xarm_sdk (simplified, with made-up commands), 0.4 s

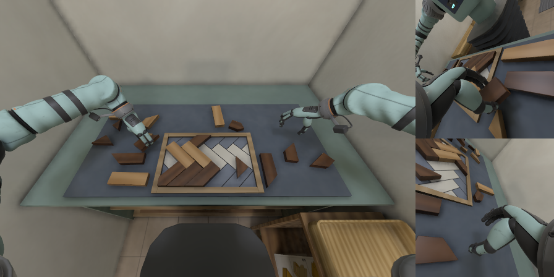R 500 -321 106, 0 0 -100, 64 76 0, 55, tips 13 5 104, 20 73 105, 6 73 106. L 465 246 72, 0 1 -100, 58 82 0, 39, tips 13 -12 104, 20 -64 105, 5 -64 105. Base. Head 0 45. Camera 154 0 512, 59 0 -81, 0 -100 0
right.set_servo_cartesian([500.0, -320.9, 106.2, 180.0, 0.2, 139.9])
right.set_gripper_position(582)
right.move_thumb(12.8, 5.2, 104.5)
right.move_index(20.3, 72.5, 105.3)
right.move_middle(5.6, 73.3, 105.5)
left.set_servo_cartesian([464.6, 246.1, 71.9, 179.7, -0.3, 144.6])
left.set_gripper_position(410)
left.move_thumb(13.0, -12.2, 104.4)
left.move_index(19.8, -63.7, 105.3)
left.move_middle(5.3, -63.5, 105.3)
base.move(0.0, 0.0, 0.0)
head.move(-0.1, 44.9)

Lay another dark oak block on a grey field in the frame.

right.set_servo_cartesian([500.1, -321.2, 106.1, 180.0, 0.2, 139.9])
right.set_gripper_position(586)
right.move_thumb(12.8, 5.0, 104.5)
right.move_index(20.3, 72.7, 105.3)
right.move_middle(5.5, 73.9, 105.5)
left.set_servo_cartesian([495.4, 142.7, 68.2, 179.9, -0.1, 137.5])
left.set_gripper_position(252)
left.move_thumb(14.9, -34.8, 99.4)
left.move_index(18.9, -52.8, 103.3)
left.move_middle(4.6, -51.6, 102.1)
base.move(0.0, -0.1, 0.0)
